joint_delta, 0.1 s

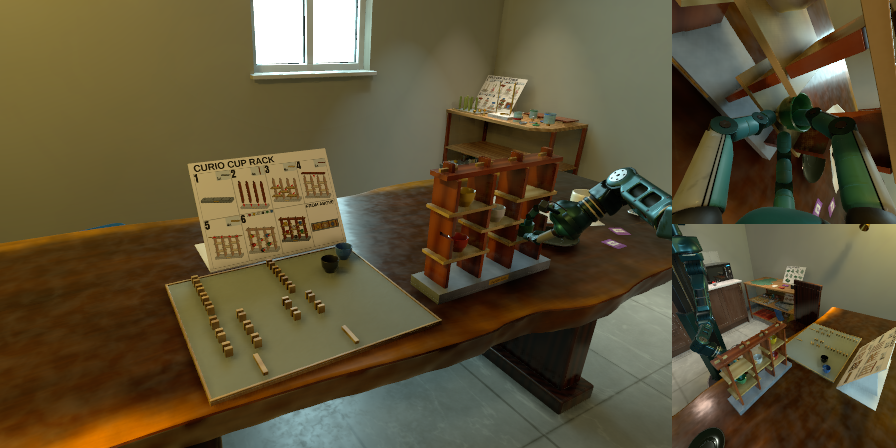R joints 52 37 58 44 -89 14, 561 -395 130, 75 -29 -59, -4 -92 40, 23, tips 0 -20 152, 18 10 152, -17 10 152. Torso joints 707. Base. Camera 271 772 605, 58 -71 -39, -77 -64 2

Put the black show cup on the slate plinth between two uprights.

R509471526529532458499t500500500i500500500m499501500 B500500500
